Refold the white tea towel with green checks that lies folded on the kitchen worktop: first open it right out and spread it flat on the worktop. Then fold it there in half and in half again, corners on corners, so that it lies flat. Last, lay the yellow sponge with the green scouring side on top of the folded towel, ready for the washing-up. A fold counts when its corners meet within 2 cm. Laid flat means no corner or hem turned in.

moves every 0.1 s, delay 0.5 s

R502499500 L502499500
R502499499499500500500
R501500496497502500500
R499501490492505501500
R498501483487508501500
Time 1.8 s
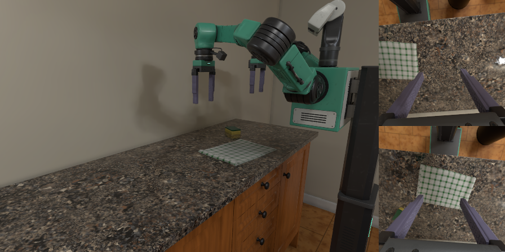C514 R577531521500600500433500425080e636484561 L514534465500600500434500425080e552488403

R496499477481511500500e501509507
R494495472476515498500e502511508
R491490468470520497500e502516510
R486482467465524494500e504520512
R480474470460529491500e505523513
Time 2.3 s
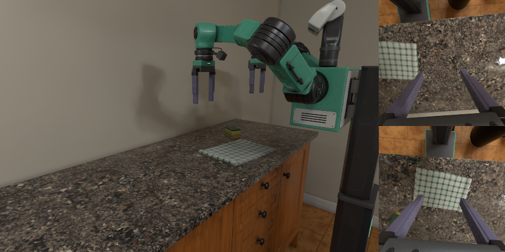C514 R577532517499599489429492430080e636486562 L514534465500600500434500425080e552488403

R473465478456534487500e506526514
R464458491452538481500e508528514
R455454510448541476500e510530513
R446458534444543470500e512533512
R440469560440544464500e516534511
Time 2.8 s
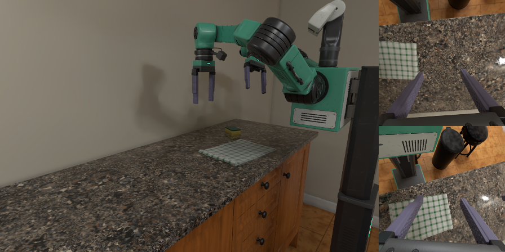C514 R570524500493578438407472475080e638495568 L514534465500600500434500425080e552488403

R439488584436544458500e518534509
R445512601433542454500e520531507
R458534604429536451500e518529505
R473550595424530451500e517524503
R482559584423528453500
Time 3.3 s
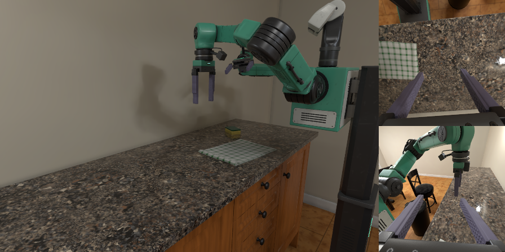C514 R540503516447507415428548549080e643510574 L514534465500600500434500425080e552488403

R487565577428529455500
R492566575440533459500
R501561573454536462500
R513556568464536465500e493493500
R524550560468536469500e493489499
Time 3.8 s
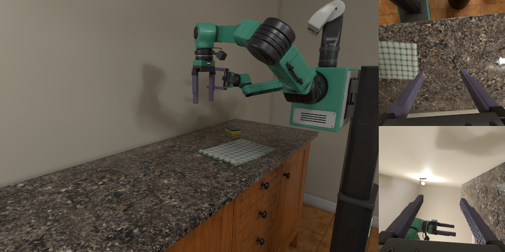C514 R523522561407494463508594466080e652522576 L514534466500600500434500425080e552488403

R534544551471536472500
R541540540473536473500
R546534530475535475500
R548527521478534478500
R548521513481532480500
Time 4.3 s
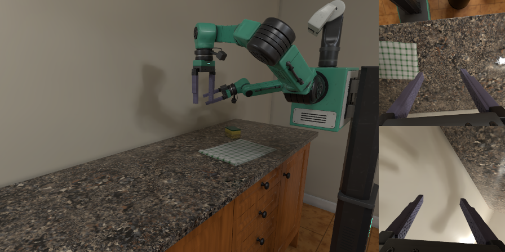C514 R525554598411545509502524403080e651521576 L514534466500600500434500425080e552488403

R546515508484529481500
R543509503486526482500e490491498
R539506499488523484500e491492498
R533502497491519487500e494492498
R528500496493516489500e495494498
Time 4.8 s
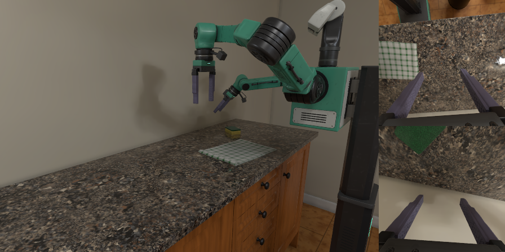C514 R548572613451584524446492416080e649518576 L514534465500600500434500425080e552488403

R522498496495513491500e493497499
R516499497496509493500
R510499498498505496500
R505499498
hold
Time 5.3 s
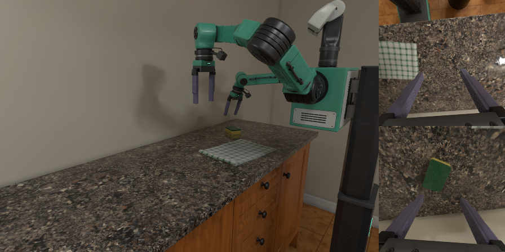C514 R567576613484597518416496446080e647514575 L514534466500600500434500425080e553488403

hold
hold
hold
hold
R502498499
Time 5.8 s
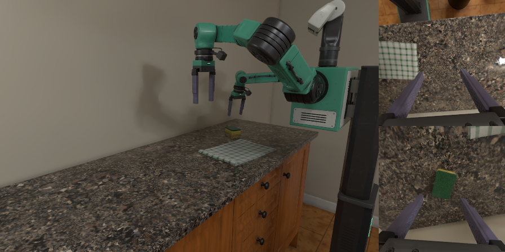C514 R571575612492598516411500453080e646514575 L514534465500600500434500425080e552488403

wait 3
L501500499
L499502497500499500500
L496505494501498500500
L493510490502497499500
L491518486503495498500
L490525485503495498500
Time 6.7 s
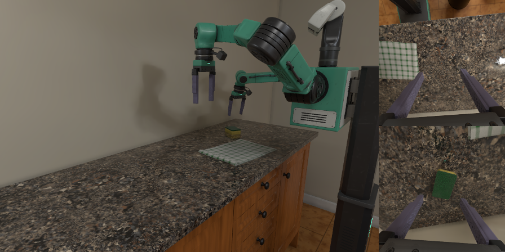C514 R571575612492598516412500453080e646514575 L514535465500600500434500425080e552488403

L490532487503495497500
L493539492503496496500
R501500500 L497546500503498495500e491543495
L503550510503501495500e487549502
Re498501499 L508552522503500495500e487550509
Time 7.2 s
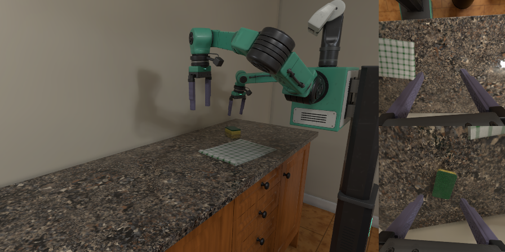C514 R571575612492598516412500453080e646514575 L510542460503600504439505421080e551497398

L513551535503495495500e486549517
L518545549502493495500e484549528
L524540559501495496500e483545538
L529532567500497499500e484536545
L534524570499500503500e486529551
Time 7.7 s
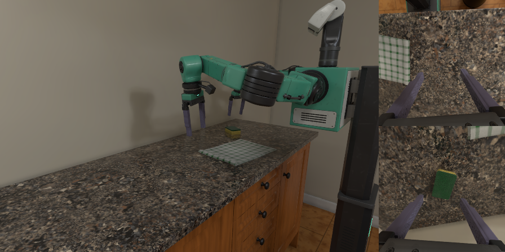C514 R571575612492598516412500453080e646514575 L508567463512599510443516420080e546519397

L537516569499503506500e488519555
L539509564500504508500e491511555
L539503558500505511500e494504552
L537500551501505512500e497499549
L532497543502505513500e500495544
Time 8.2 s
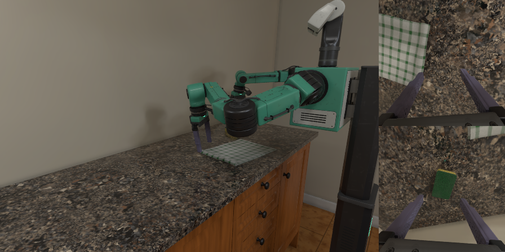C514 R571575612492598516412500453080e646514575 L521588495516598512449519416080e537541418

L528495535503505512500e502493537
L523495527503504511500e502492530
L517496519502503509500e503494524
L511497512502503506500e502495515
L506498505
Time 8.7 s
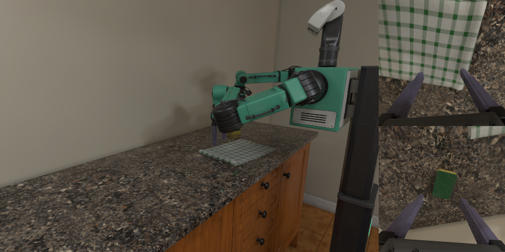C514 R571575612492598516412500453080e646514575 L540590525498599510439507421080e534542445

L503499501
L501499499
hold
hold
hold
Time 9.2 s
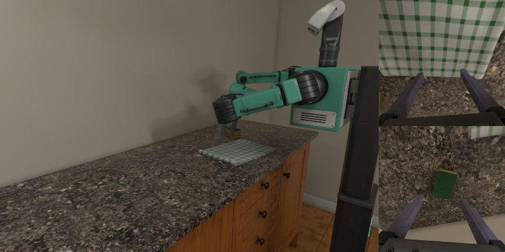C514 R572575612492598516412500453080e646514575 L548588535484598513434500425080e535539456

hold
L500499498
L500499497
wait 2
L501499499
hold
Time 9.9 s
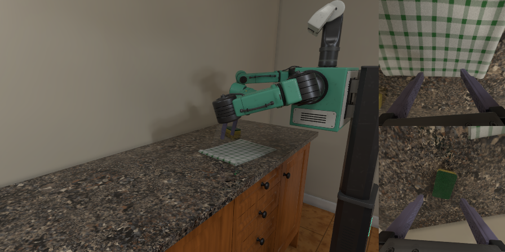C514 R571575612492598516412500453080e646514575 L548588535485598514434500425080e535539456

R500504499499501500500 L501502499
R499511499499503499500 L501506499
R498522500499506499500 L500513499
R497533501498509499500 L500519499
R497537501498509499500e483513496 L500521499
R497536500498507500500e483513496 L500521499
R499530500499504500500 L500517499
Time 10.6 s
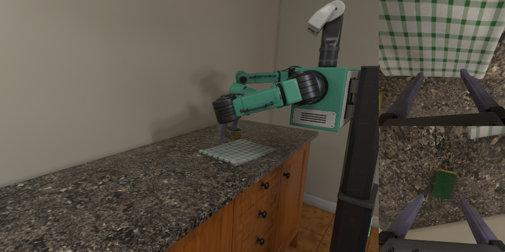C514 R571577612492599515411500454080e645515575 L548589535485598514434500425080e535540456

R501525499 L501514498
R501518498 L501509499
R501512498 L501506499
R501506499
R501502499
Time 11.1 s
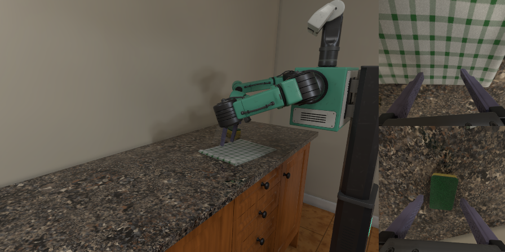C514 R569594613496599512406500467080e638522573 L548599535485598513434500425080e536544455

hold
R500498499500500500470
hold
hold
R501499498
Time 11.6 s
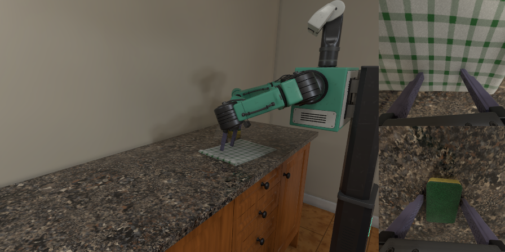C514 R570602613496599512406500467080e637525573 L548603535485598514434500425080e537545455

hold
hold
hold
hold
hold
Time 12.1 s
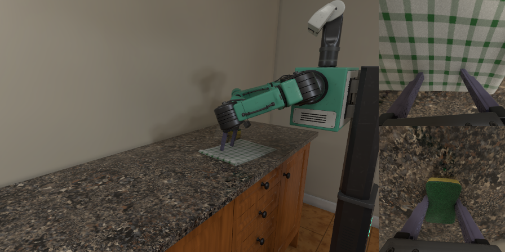C514 R570602613496599512406500467052e637525573 L548603535485598514434500425080e537545455

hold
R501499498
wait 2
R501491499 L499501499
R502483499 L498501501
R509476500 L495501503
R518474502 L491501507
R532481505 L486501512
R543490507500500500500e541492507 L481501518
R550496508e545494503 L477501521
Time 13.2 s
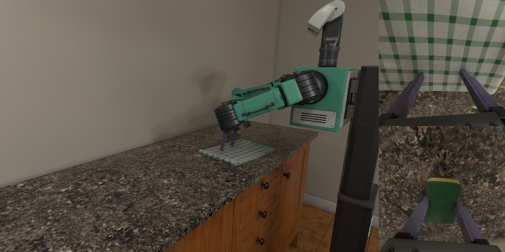C514 R570599613496599512406500467054e638524573 L548603535485598514434500425080e537545455

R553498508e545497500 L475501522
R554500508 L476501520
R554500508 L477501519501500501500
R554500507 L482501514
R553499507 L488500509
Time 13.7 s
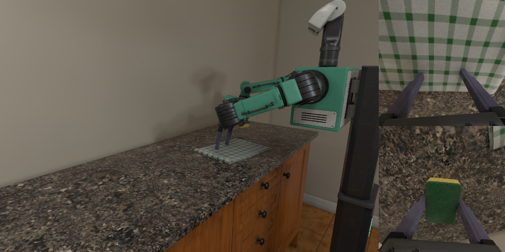C514 R591591617495599513406500467064e657519576 L539603544485598513434500425080e538543461

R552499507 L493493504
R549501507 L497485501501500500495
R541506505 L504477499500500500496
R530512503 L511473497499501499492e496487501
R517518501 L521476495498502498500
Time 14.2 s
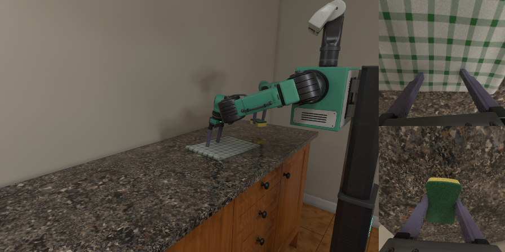C514 R617591621495599512406500467052e681520572 L530603551485598513434500425080e541541468

R506521500 L528484493497503497491
R500517499 L533490493496504496500
R500512498500500500513 L535493493495504496496
R500505498 L537494492495504496500
R500500499500500500528 L537494491495504495495
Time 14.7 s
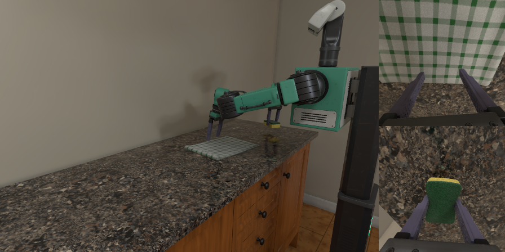C514 R636596624496599512406500467052e692521567 L534593551486598512433500426076e539537468

L536494491496504495500
R500496498 L535494492496504496491
R500485498 L535497492497503496500
R500474499 L533500491497502497496
R500468498 L531504491
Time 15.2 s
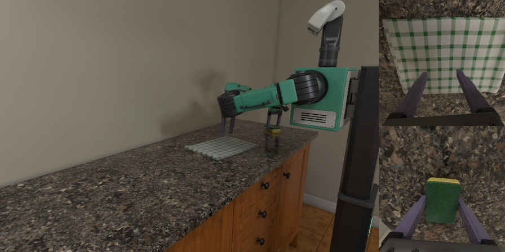C514 R636602624496599512406500467080e691522567 L553589548494600505427499431058e541537472

R500469498 L527506491
R500480499 L520506493e503503502
L512504495e501500501
L505501498
hold
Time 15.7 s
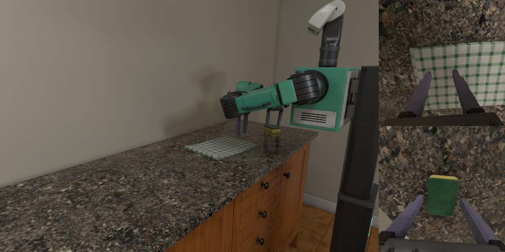C514 R636593624496599512406500467080e692521566 L571588544500600500424500435045e544539475

R500499498
L500499498
hold
hold
hold
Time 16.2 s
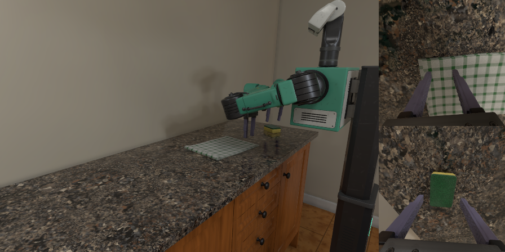C514 R636588625496599512406500467080e692520566 L577590543500600500424500435045e545540476

R499499499
hold
hold
hold
R497498493501495502490
R493498487502490503479
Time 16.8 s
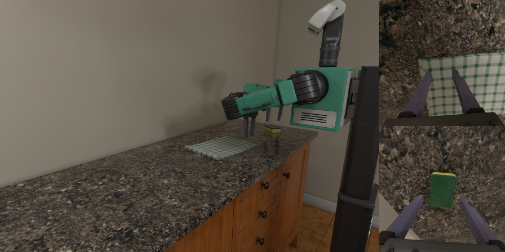C514 R636588624496599512406500467080e692520566 L577590542500600500424500435045e545540476

R487498478502482505500
R482498471502475507489
R479497466502470509500
R478497464502468509490
R477497464502468509500e510505490 Le501501501
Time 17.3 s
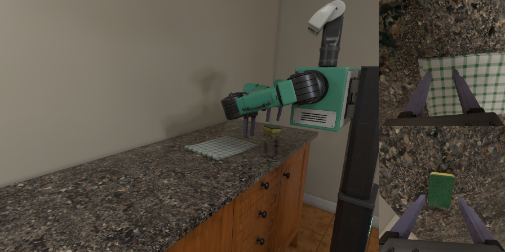C514 R634588622493599513408498460059e694521565 L577590543500600500424500435045e545540476

R477497463502468510489
R477497463502468510500
R478498461502468509491
R477498459503468509500
R475500457503468509491
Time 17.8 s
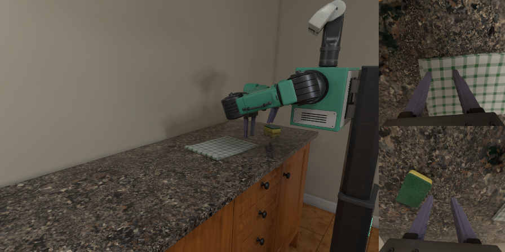C514 R623587605473596507442490419038e701521559 L577590542500600500424500435045e545540476

R473501454502468509500
R472502452502468510492
R472504451502468510500
R472505452502470509500
R475509458502474507500
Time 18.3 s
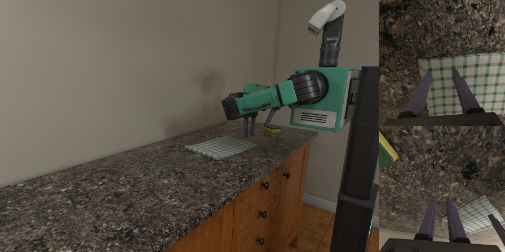C514 R611587585457590490500489401008e703522558 L577590542500600500424500435045e545540476

R478513465502480506500
R484514477501488504500
R491513487500495502500
R497507494500499501500
hold
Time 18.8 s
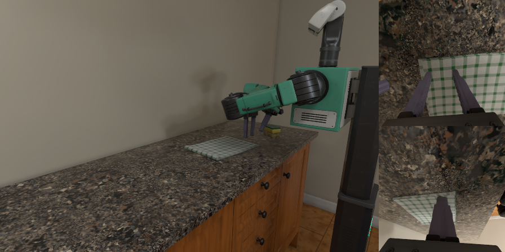C514 R596590560455583468554497416000e694521565 L577590542500600500424500435045e545540476

hold
hold
R494508497e490499506 L504515502500501500500
R490515495e484499509 L507530505500502500500
R491516496 L507530505500502500500
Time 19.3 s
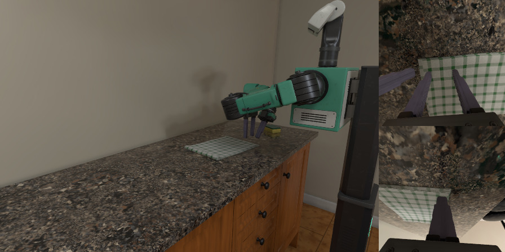C514 R591595554456582464563500422000e689522568 L577590543500600500424500435045e545540476

R494512496 L504522503
R498510497 L503515501501501500500
R500507498 L501510499501500500491
R500504498 L499505496
L497504495500500500490
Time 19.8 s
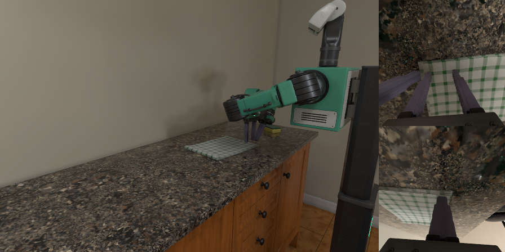C514 R588600552456582464563500422000e684522571 L579600544500600499423499436045e548544477

L495504495500500500490
L494504495499500500490
L494504494499500500490
L493504494499500500490
L493504494500500500490
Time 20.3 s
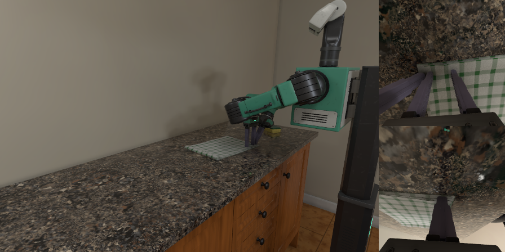C514 R588603552455582464563500422000e682523572 L579603544500600500422500437036e548545476

L494504494500500500492
L494504494499500500495
L494504494
L494504494
L495503495
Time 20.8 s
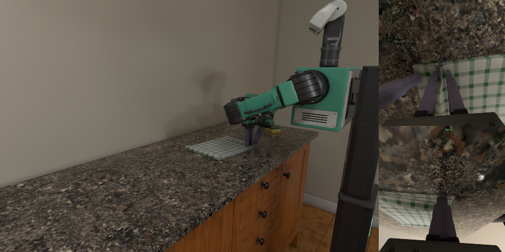C514 R588603552455581464563500422000e682523572 L577603543500600501422500437010e547545474

L492494493
L488485490
L487478489
L489477490
L494485494
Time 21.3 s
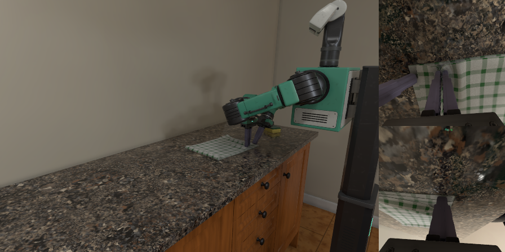C514 R588603552455581464563500422000e682523572 L576603541500600500422501437003e546545473

hold
L499499499
hold
hold
hold
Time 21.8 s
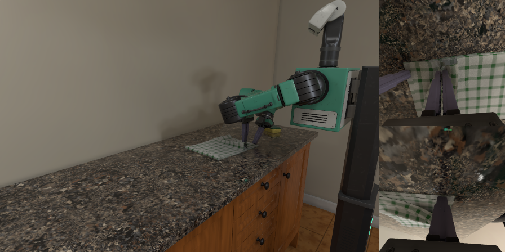C514 R588603552455582464563500422000e682523571 L570595537500600500422500437003e542542469

hold
L499500499
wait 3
L497493497e496493498
L494484495e494491496
L490472491e491486493
L486462488e487475490
L482456485e485465488
L480456483e486463485
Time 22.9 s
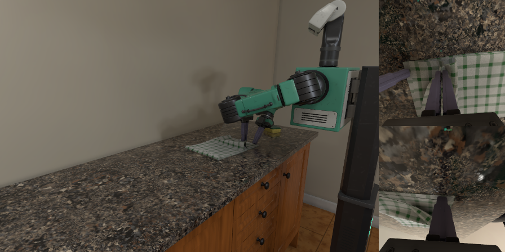C514 R588603552455582464563500422000e682523572 L570594537500600500422500437003e541541468

L476460480e487463479
L471465476e489471474
L466471473e491481467
L463475471e493481465
L462476469e495485464
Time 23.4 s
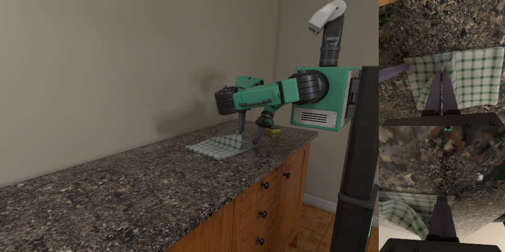C514 R588603552455582464563500422000e682523572 L563577531500600500422500437003e534527462

L463476469e498490469
R501501500 L463481470
R502499500 L462487470
R502496500 L461496469
R502492501 L461506468
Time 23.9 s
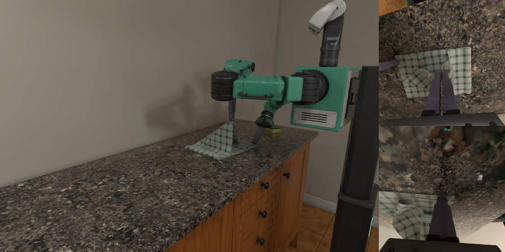C514 R588603552455582464563500422000e682523571 L546560518500600500422500437003e530516445

R503488501 L462512468
R504487501500500500510 L462515468
R503487501500501500507 L462517468e506503477
R503489500500503498513 L462518468
R501490500500510495500 L464522470
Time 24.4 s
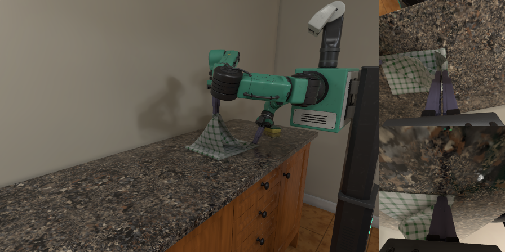C514 R588602552455582464563500422000e684523571 L526554502501600500422501437003e531516428

R499491499499517492517 L466527472
R498491497499525489500 L468530474
R498492496499531487509 L469533475
R497493496498534486500 L470535475
R497494496498535485507 L471534476
